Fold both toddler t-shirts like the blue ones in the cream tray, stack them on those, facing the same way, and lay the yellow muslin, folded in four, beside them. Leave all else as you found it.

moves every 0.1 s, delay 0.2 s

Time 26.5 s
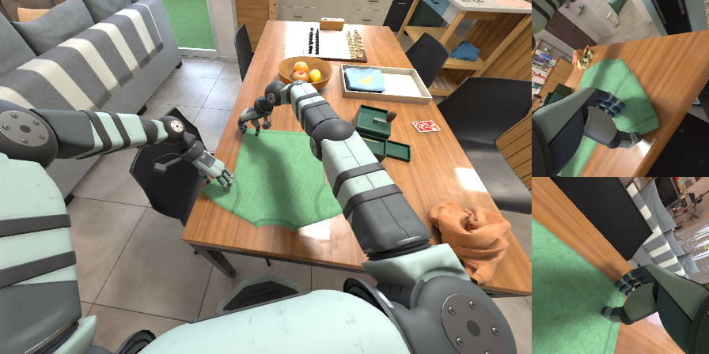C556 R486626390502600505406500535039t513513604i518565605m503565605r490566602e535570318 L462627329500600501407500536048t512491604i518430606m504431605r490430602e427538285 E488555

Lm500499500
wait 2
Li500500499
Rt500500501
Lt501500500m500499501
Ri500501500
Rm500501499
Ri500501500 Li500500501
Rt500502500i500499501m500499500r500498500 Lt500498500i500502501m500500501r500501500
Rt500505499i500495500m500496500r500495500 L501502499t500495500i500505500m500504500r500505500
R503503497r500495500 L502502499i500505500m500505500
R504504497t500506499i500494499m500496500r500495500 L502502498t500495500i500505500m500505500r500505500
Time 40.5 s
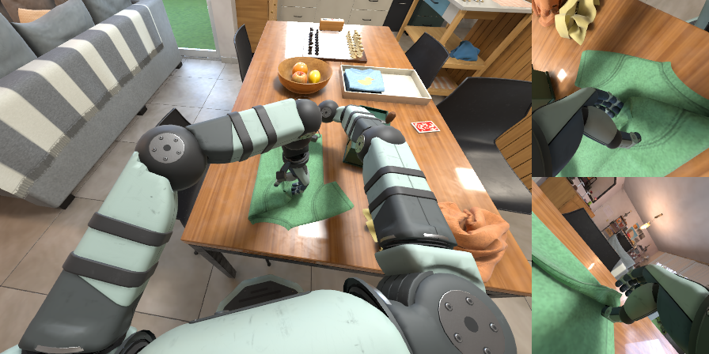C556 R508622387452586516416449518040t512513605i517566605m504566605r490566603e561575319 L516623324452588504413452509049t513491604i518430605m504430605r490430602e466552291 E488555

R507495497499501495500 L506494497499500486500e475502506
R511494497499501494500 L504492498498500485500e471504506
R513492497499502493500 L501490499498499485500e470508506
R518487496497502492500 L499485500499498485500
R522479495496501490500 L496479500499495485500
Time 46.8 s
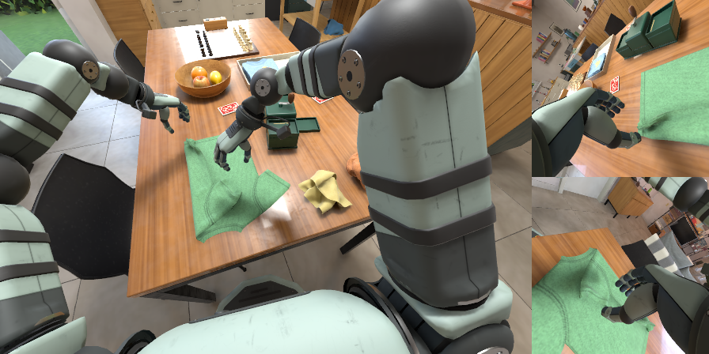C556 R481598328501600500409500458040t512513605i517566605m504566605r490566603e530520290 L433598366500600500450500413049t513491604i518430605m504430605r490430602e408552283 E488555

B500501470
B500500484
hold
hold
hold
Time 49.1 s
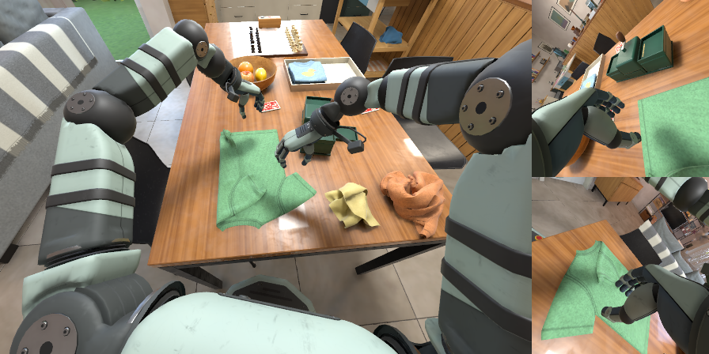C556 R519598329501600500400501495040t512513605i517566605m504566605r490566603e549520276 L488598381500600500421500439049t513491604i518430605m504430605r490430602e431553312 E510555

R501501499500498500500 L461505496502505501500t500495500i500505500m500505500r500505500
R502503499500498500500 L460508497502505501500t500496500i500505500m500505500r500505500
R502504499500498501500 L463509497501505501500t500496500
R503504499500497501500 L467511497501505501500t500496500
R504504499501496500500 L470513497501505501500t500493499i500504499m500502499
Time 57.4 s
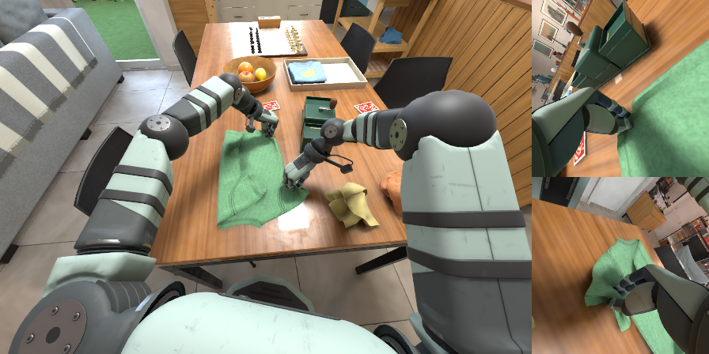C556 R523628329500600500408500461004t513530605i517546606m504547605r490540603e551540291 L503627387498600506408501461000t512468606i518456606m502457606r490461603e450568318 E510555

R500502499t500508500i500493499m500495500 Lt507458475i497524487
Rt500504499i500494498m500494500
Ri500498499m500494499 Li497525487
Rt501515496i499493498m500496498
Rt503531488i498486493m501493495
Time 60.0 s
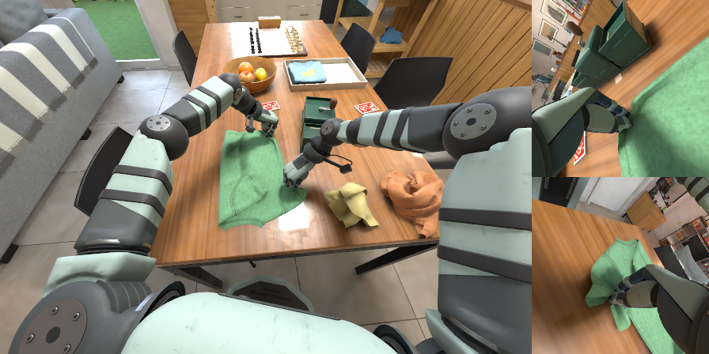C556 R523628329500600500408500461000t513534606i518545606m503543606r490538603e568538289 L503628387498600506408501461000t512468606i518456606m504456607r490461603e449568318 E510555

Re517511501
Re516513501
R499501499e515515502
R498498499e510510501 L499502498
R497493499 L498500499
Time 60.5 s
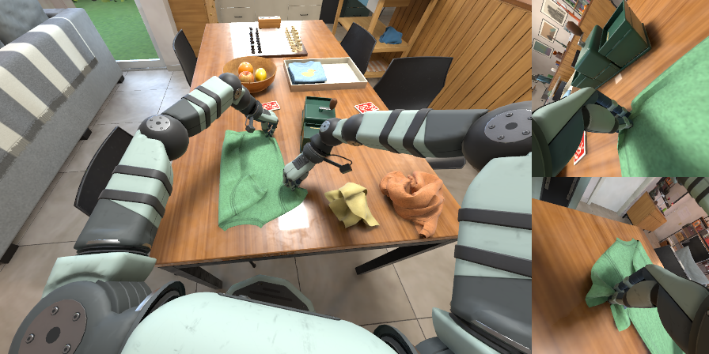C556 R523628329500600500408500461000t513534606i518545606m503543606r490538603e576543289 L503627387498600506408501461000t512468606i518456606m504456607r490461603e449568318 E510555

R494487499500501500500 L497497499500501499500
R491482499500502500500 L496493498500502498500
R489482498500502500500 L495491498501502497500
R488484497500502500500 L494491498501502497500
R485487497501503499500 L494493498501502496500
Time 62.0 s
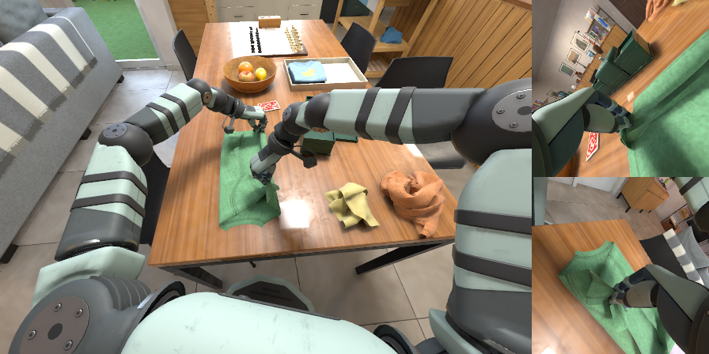C556 R498615325514599503403514478000t513534606i518545606m503543606r490538603e563534287 L494622387526596513408528471000t512467606i518455606m504456607r490461603e428572315 E510555

R480506496502503494500 L491501498503502491500
R481507496501503494500 L490502498502501491500t506459476
R482509496501503495500e478509505 L490503498502501491500
R484511496501502495500e480512506 L492504498503502492500
R486512496501501495500 L493504499503502492500
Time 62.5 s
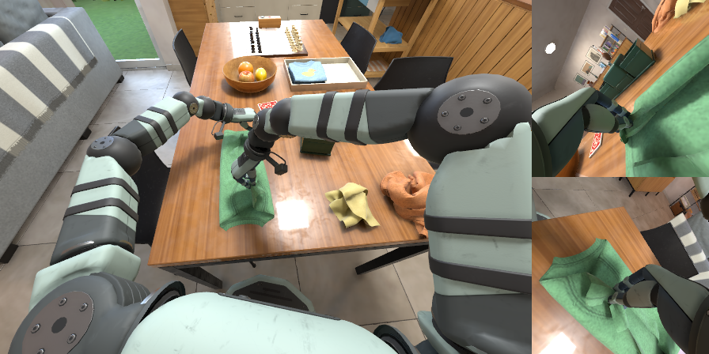C556 R488618324524597504404524484000t513534606i518545606m503543606r490538603e550535288 L490623386540590516413542475000t513467606i518455606m504456607r490461603e421578312 E510555

R489510497501501496500 L494504499502501493500
R492508497501501497500 L495503498501501495500
R496504498 L498501498501501497500
hold
hold
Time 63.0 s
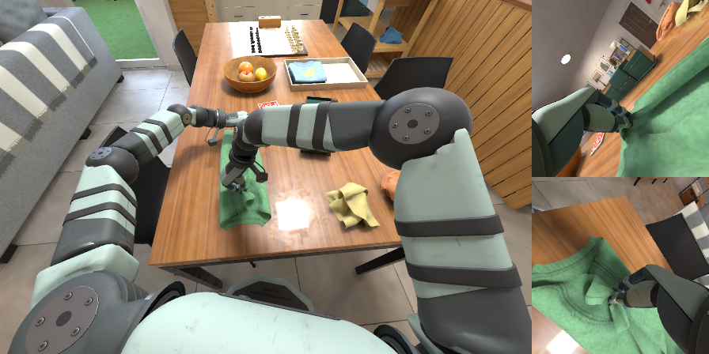C556 R483623323531595504406531486000t513534606i518545606m503543606r490538603e542538289 L487625386549585518418552479000t513467606i518455606m504456607r490461603e418583310 E510555

hold
hold
L501499499
L502499500
hold
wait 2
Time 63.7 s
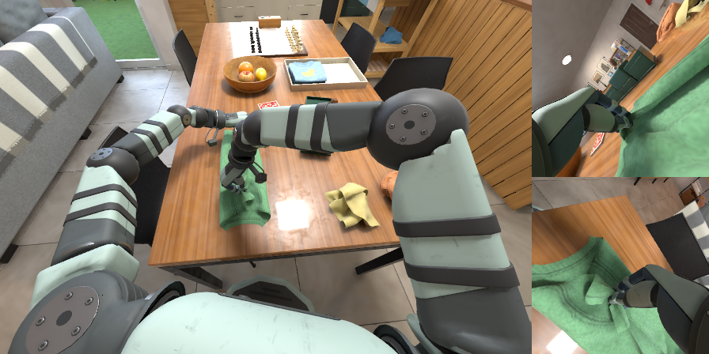C556 R483623323530595504406531486000t513534606i518545606m503543606r490538603e542538289 L487625386550585518418553479000t513467606i518455606m504456607r490461603e419583310 E510555

hold
R502500499 L502499499
R505501500
R507501500 L504500499
R508501500 L505500499
R507501500 L505500499
R507501500 L504499499
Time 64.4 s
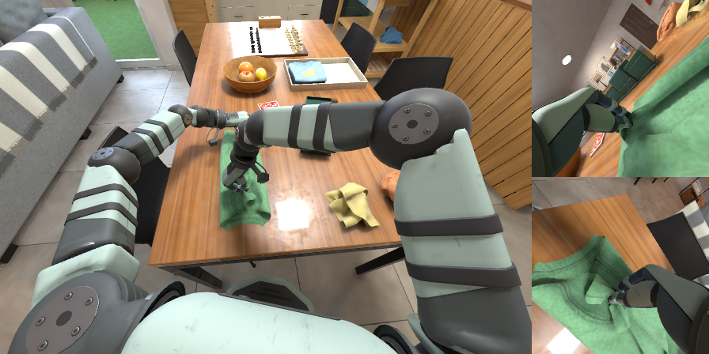C556 R485623324530595504406531486000t513534606i518545606m503543606r490538603e544538289 L488625387550585518418553479000t513467606i518455606m504456607r490461603e419583311 E510555

R506501499 L503500499
R504501499
hold
R501500499 L501499499
hold
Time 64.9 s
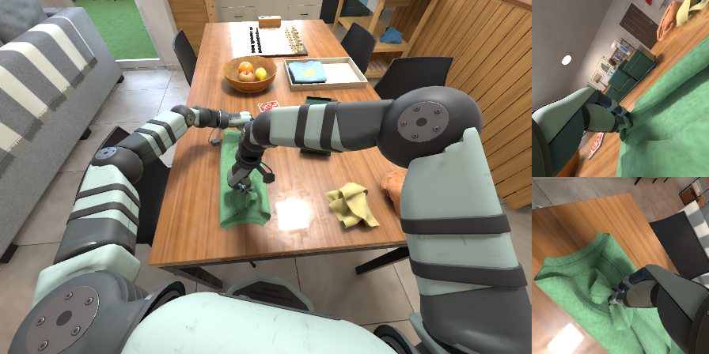C556 R487624324530595504406531486000t513534606i518545606m503543606r490538603e545538289 L489625387550585518418553479000t513467606i518455606m504456607r490461603e420583311 E510555

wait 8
R501499499t505540476 L501498499i497525487
R500498499t503527486i498485493m500497496r499507501 L500497499500500501500t504472486i498515493m500507495r499494501
R500497499500500501500t500500497i499507500m500511500r499519501 L500497498500500502500t501499497i500495500m499491498r499484501
R500496499t499479499i499519499m500521500r499527500 L500497498500499503500t499519499i499482499m499483499r499478500
R500497499500500502500t500473499i499520499m500524500r499525500 L500497499t499522499i498481499m499481499r500479499
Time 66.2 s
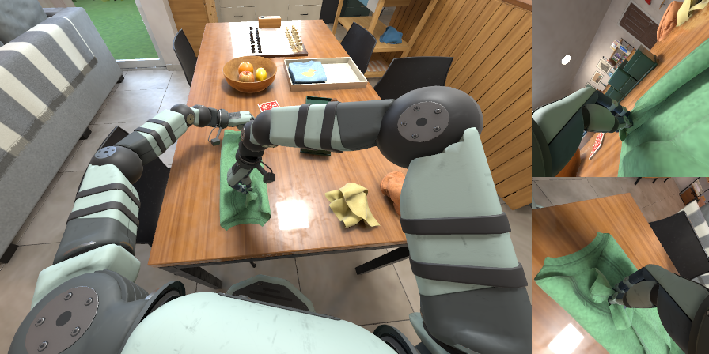C556 R487624324530595504406530486000t513535605i519547606m503545605r489544603e545538289 L489624387548586518417551479000t514466605i521455606m504453606r489456603e420582311 E510555

R500497499t500474499i499519498r501514499 L500497499500500502500t499522499i498481498m500485499r501487499
R500497499t500488499i500509499m500508499r501506499 L500497498499500502500t500510499i499491499m500493499r501492499
R500496499500500501500t500497500i500503500m500502500 L500497498499500502500t500502500i499497500
L500498498500500502500
Rt500502500
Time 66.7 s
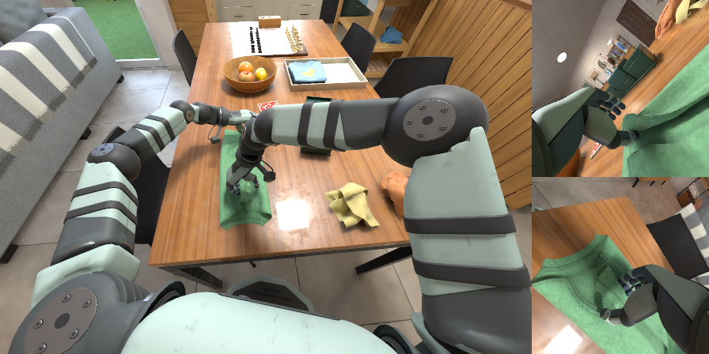C556 R487622324528596504405528486046t513509604i517568605m503568605r489568602e546537289 L489623387545588517415548478041t513488604i518434605m503434605r489435602e420580311 E510555

Rt500501500m500499500
hold
R500500498 L500498499
R496499497500500501500 L497498499499500504500
R491499497500500502500 L494498498498500509500
R486498496500501503500 L492497497497499513500
R485497495500501504500 L489497497496498515500
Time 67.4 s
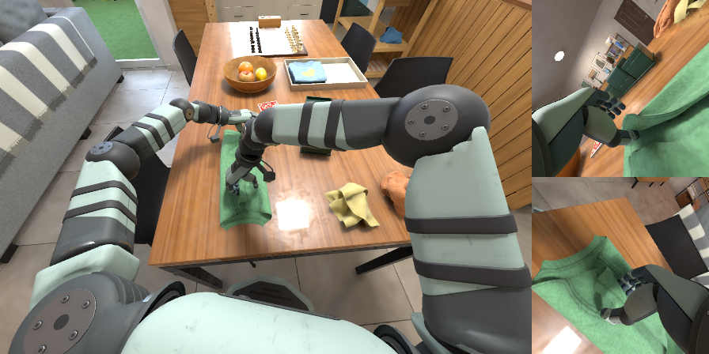C556 R485622323527596504405527486045t513511604i518568605m503568605r489568602e546537289 L488623387541590516413544477040t513487604i518434605m503434605r489434602e421577312 E510555

R486495496500502504500 L487496497495497515500
R489494497500502505500 L486495497496496513500e510485502
R494493499499502506500e507505503 L486494497496496511500e509488503
R498490500499503506500e512505502 L486493496496496510500
R502483500499506507500 L485485497496495509500
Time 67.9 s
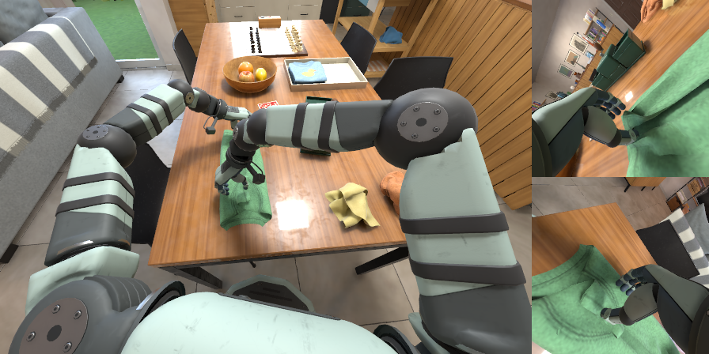C556 R478621322520598503403520488044t513511604i518568605m503568605r489568602e546540290 L480623386517598511406520471040t513487604i518434605m503434605r489434602e424569313 E510555

R504475501500508509500 L485476497496494507500
R507471501500510509500 L485471497495493506500
R508471502500511509500 L485470497495492505500
R508475503500511507500 L486474496496492503500
R509481503500510504500 L486481495497492502500
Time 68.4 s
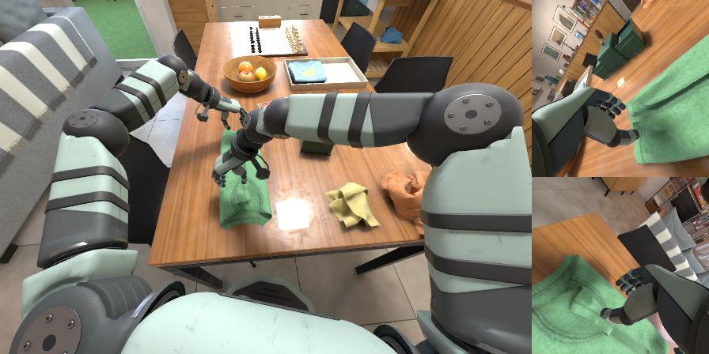C556 R479609323505600500400505502044t513511604i518568605m503568605r489568602e559536289 L471611385503600503409504459040t513487604i518434605m503434605r489434602e426557312 E510555

R510487504500509501500 L485488495499493501500
R512492506500509500500 L487491494500494500500
R514494508500508500500 L488493493500494500500
R517494511501508500500 L490494493500494500500
R520494513501508500500 L490495492500494500500
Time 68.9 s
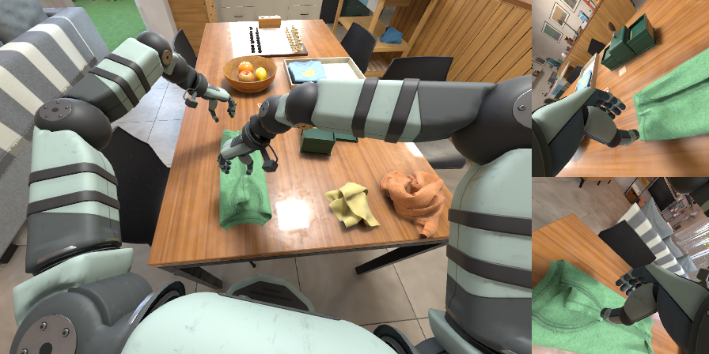C556 R484601326500600500402500520044t513511604i518568605m503568605r489568602e566533286 L463604382501600500415501448040t513487604i518434605m503434605r489434602e419554308 E510555

R522495514500508500500 L490495492500494500500
R524496515500507500500 L490495491500495500500
R526496517500507500500 L491496491500495501500
R528496519500507500500 L492497491500495501500
R530497520500507500500 L493497490500495500500e489505495
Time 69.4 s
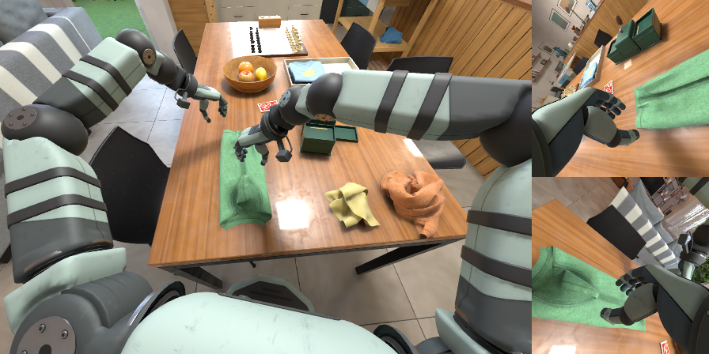C556 R496599335500600500406500534044t513511604i518568605m503568605r489568602e572532284 L457601378500600500421500438040t513487604i518434605m503434605r489434602e411554304 E510555

R530498519501506500500e513506500 L494497490500496500500
R527499517500505500500 L494498491500496500500
R522499514500504500500 L496499492500497500500
R516498511500503500500 L498499494500498500500
R508499505
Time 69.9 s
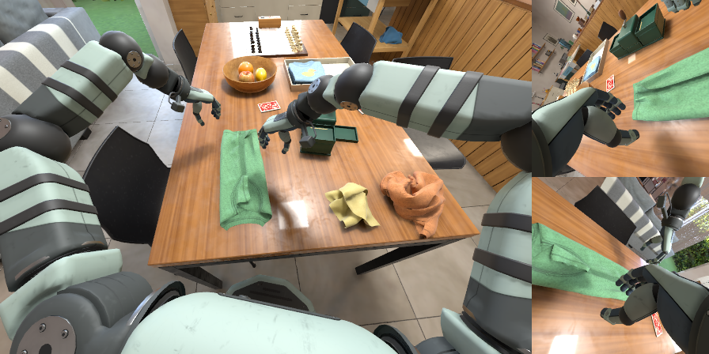C556 R510598344500600500410500544044t513511604i518568605m503568605r489568602e578534283 L453601375500600500426500432040t513487604i518434605m503434605r489434602e405556300 E510555

hold
hold
R501499499
B500500501
B500500510
B500499526
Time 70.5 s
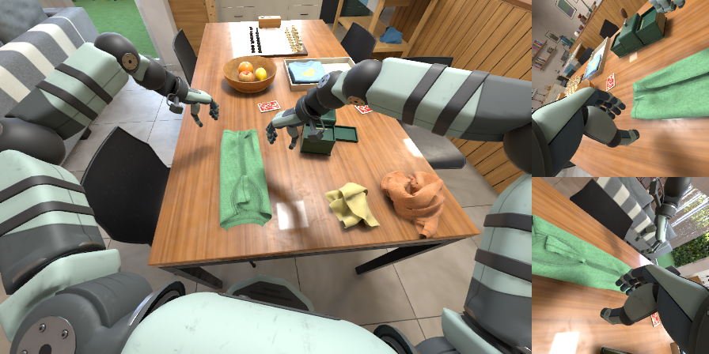C556 R513598347500600500411500545044t513511604i518568605m503568605r489568602e578534283 L453601374500600500427500432040t513487604i518434605m503434605r489434602e404556300 E510555

B500499543
L499499498 B500499556
B500499563
B500498564
B500498559
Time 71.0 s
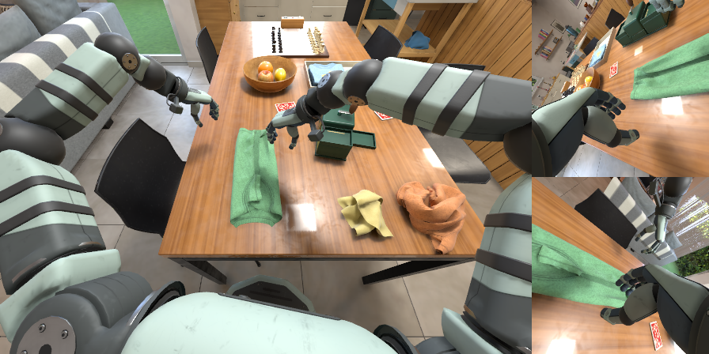C556 R513598347500600500411500545044t513511604i518568605m503568605r489568602e577534285 L453601374500600500427500432040t513487604i518434605m503434605r489434602e402556297 E510555

B500499547
B500499531
B500500513
hold
hold
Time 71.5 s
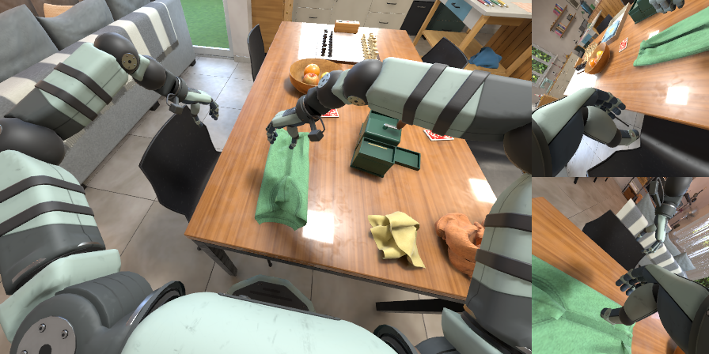C556 R513598347500600500411500545044t513511604i518568605m503568605r489568602e579534283 L453601374500600500427500432040t513487604i518434605m503434605r489434602e405556300 E510555

hold
hold
E498500
E486500
E468500
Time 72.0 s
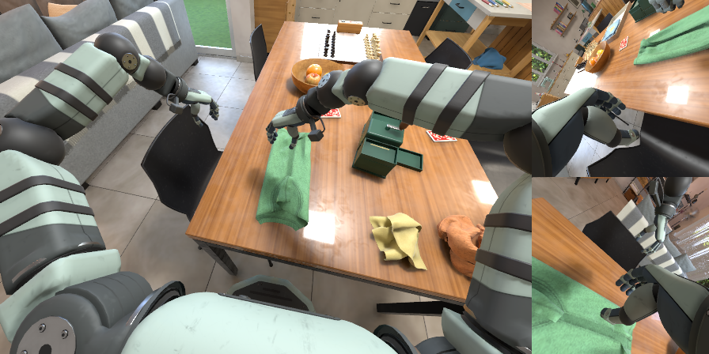C556 R513598347500600500411500545044t513511604i518568605m503568605r489568602e578534283 L453601374500600500427500432040t513487604i518434605m503434605r489434602e404556300 E510555

E457500
E464500
hold
hold
hold
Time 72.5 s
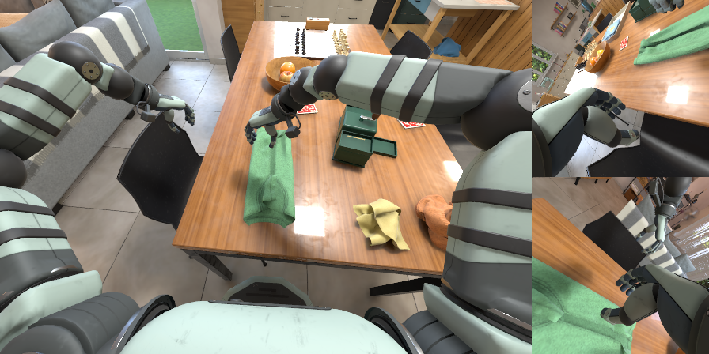C556 R495598347500600500405500531044t513511604i518568605m503568605r489568602e569534294 L431601365500600500439500421040t513487604i518434605m503434605r489434602e395556284 E501555

hold
hold
hold
R506499506500504500500 L509499503t500501500i500499500m500499500r500499500
R511500513500508500500 L517499507t500502500i500498500m500498500r500498500
R516501520500512500500 L524501511
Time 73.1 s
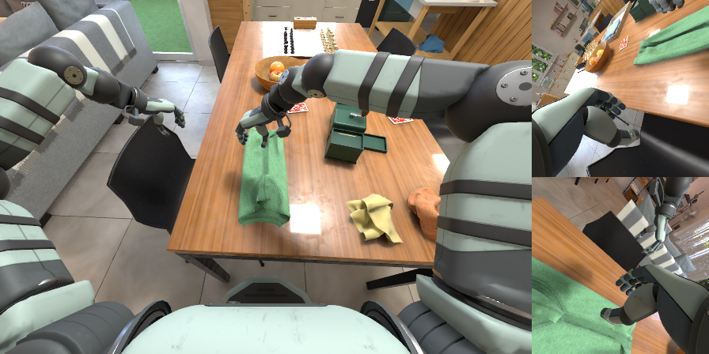C556 R493598348500600500405500531044t513511604i518568605m503568605r489568602e568534296 L430600364500600500440500420040t513487604i518434605m503434605r489434602e395556283 E500555

R518502524500515500500 L529502513
R519503525500515500500 L532502513
R518505524501515500500 L533502513500499500500
R516506523501514500500 L532503513
R514507523500514500500 L533503514501499500500
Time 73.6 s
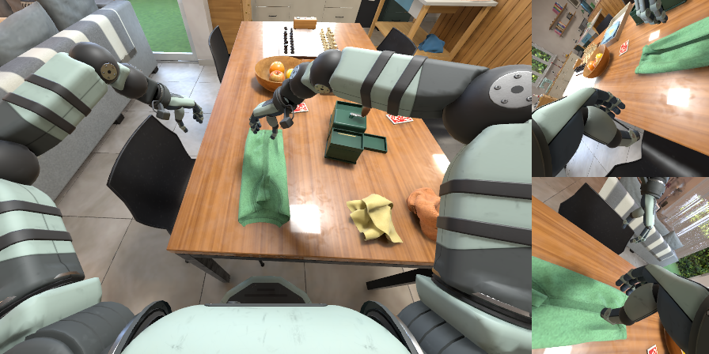C556 R502600360500600500416500554044t513511604i518568605m503568605r489568602e569536297 L445602371500600500440500420044t513489604i518432605m503432605r489432602e404555291 E500555

R512507523500513500500 L533504513501498500500
R511508522500513500500 L533506512
R510508521501512500500 L533506512500499500500e531505517
R508509520501511500500 L533506512500498500500e532506516
R506511519500510501500 L533509512500497500500e534506515
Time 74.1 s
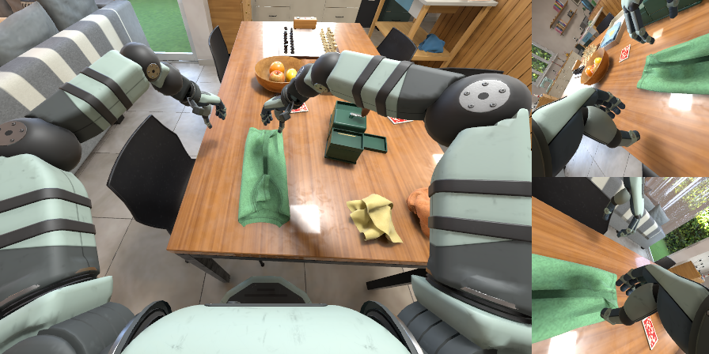C556 R509605374500600500433500574044t513511604i518568605m503568605r489568602e565540299 L464605379500600500443500418044t513489604i518432605m503432605r489432602e417555299 E500555

R505513518499510501500 L533511512500497499500e535508514
R505516517499510502500 L533516511499496498500
R504518517499509502500 L532518510499495498500
R503519515499508503500 L530520510499495498500
R501518512499506503500 L527518508499495497500
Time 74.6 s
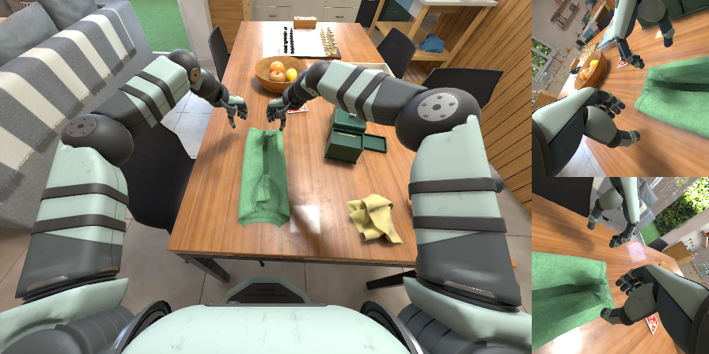C556 R511612383497600498446500584044t513511604i518568605m503568605r489568602e560548304 L480612385502600498448500415044t513489604i518432605m503432605r489432602e435559306 E500555

R500514509499505502500 L521515505499496498500
R500510506499503501500 L515510503500497498500
R500505502500502501500 L508505501
hold
R500499498 L499499498
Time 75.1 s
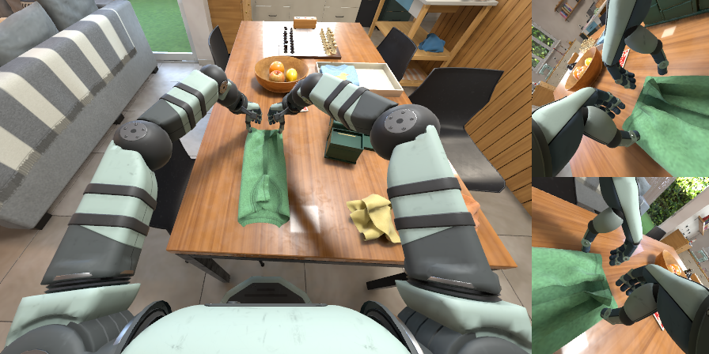C556 R511619388494600497453500588044t513511604i518568605m503568605r489568602e556555306 L490619389506600497454500411044t513489604i518432605m503432605r489432602e446564307 E500555

hold
hold
hold
L499500497
L498500497
hold
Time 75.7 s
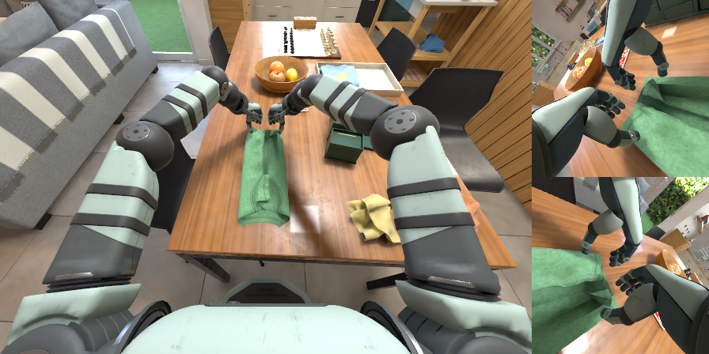C556 R511619388494600497453500588044t513511604i518568605m503568605r489568602e556555306 L490619389506600497453500411044t513489604i518432605m503432605r489432602e446564308 E500555

hold
hold
R500502498 L500502497
R500505498 L500504497
R499508497 L500507497
R499509497 L500509497
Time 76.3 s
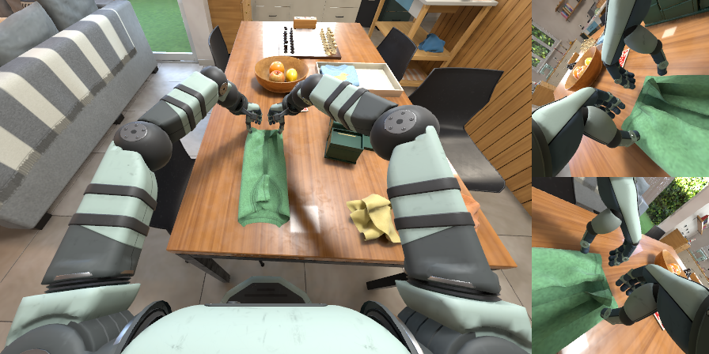C556 R511620388494600497453500588044t513511604i518568605m503568605r489568602e556555306 L489620389506600497453500412044t513489604i518432605m503432605r489432602e445564308 E500555

R499509497500499500500 L499510497499500501500
R499508497 L499508497
R499506497 L500506497500500500500
R500504497 L500504497
R500502498
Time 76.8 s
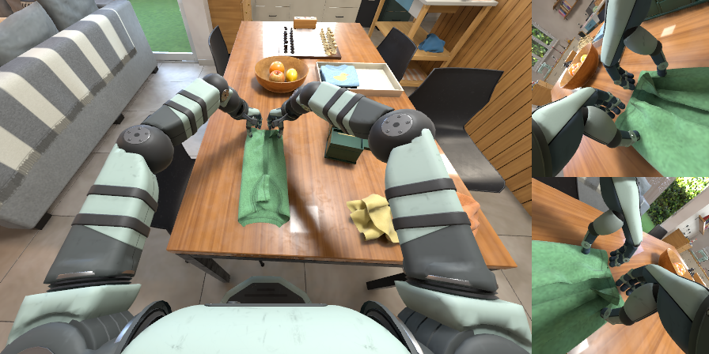C556 R510625387494600497452500588044t513511604i518568605m503568605r489568602e556557306 L489625388506600496454499411044t513489604i518432605m503432605r489432602e444567308 E500555

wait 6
R500499498
hold
hold
hold
R500500498 L500501498
R500502498 L500502498
R500503499 L500503498
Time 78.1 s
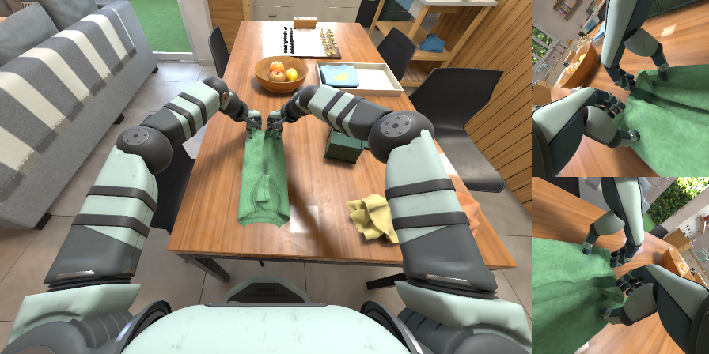C556 R510626387494600497452500588044t513511604i518568605m503568605r489568602e556558306 L489626388506600496454500411044t513489604i518432605m503432605r489432602e444567308 E500555

R500503499 L500503498
R500502498 L500503498
R500503498 L500503498
R500503498 L500503498
R500504499 Lm500500501
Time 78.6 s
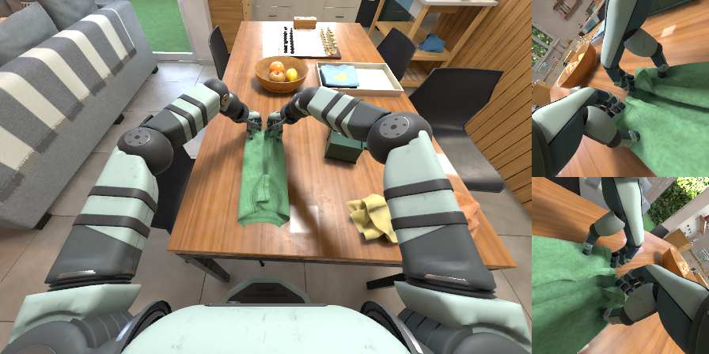C556 R510627387494600497452500588044t512511604i518568605m503568605r489568602e556559307 L489627388506600497454500411044t512489604i518432605m503432605r489432602e444568308 E500555

hold
L500503498
Rt500501501
Rm500501501
hold
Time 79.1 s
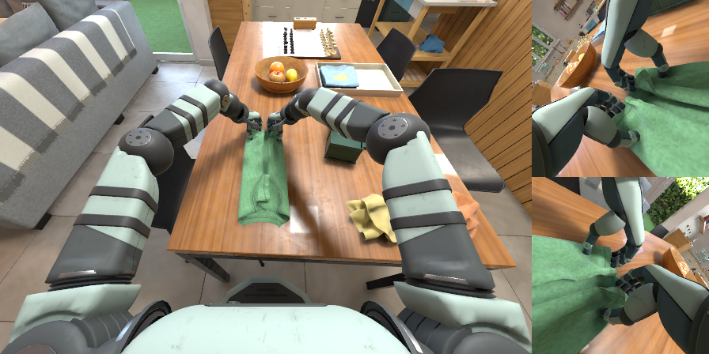C556 R510628388494600497452500588045t512510605i518568605m503568605r489568602e556559307 L489627389506600497454500411044t512489604i518432605m503433605r489432602e444568309 E500555

Lt501501500
R500504498t501501500
Lm500499500
Rt500503500i500497500m500496500r500496500 Lt500497500i500504500m500504500r500503500
R501504497t500505500i500495500m500495500r500495500 L499503497t500495500i500505500m500505500r500505500
R501504496i500495500m500495500r500495500 L499503496i500505500
R501503496i500495500m500495500r500495500 L498503496t501495500i500505500m500505500r500505500
R501503497t501505500i500494500m500495500r500495500 L498503496t501496500i500505500m500505500r500505500
R502504497t501505500m500495500r500495500 Lt501496500i500505500m500505500r500505500
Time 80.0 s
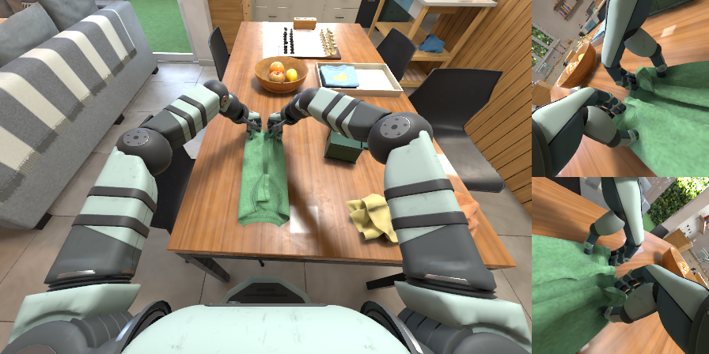C556 R510627387494600497452500588035t512514605i518562605m503562605r489562602e557558307 L489627388506600497453500412035t512485604i518438605m504438605r489438602e443568308 E500555

R502504496t501505500i500494500m500495500r500494500 L499503496t501496500i500505500m500505500r500505500
R501503496t500506500i500494500m500495500r500494500 L499504496t501496500i500505500m500505500r500505500
R501503497t500506500i500494500m500495500r500494500 L498503496t501496500i500505500m500505500r500505500
R501503497t500506500i500494500m500495500r500494500 Lt501496500i500505500m500505500r500505500
R501504497t501507500i500494500m500495500r500494500 L498504497t501496500i500506500m500504500r500505500
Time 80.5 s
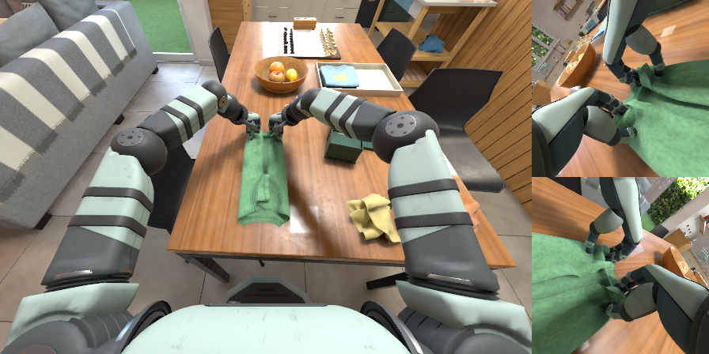C556 R511627386494600497452500588022t512519605i518554606m503555605r489554602e558557307 L488627387506600497453500411023t512480604i518445605m504445605r489445602e440568308 E500555

R502504497t501507500i500494500m500495500r500494500 L498504496t500496500i500506500m500504500r500505500
R502503496t501508500i500493500m500495500r500494500 Lt500496500i500506499m500504500r500505500
Rt500508499i500492499m500494499r500494499 L498503497t500496500i500507499m500504500r500505500
R501504497t500508499i500491499m500494500r500494499 L498503497t501496500m500505500r500505500
R502504497t500508499i500492498m500495500r500494499 L498504496t501495500i500505500m500505500r500505500
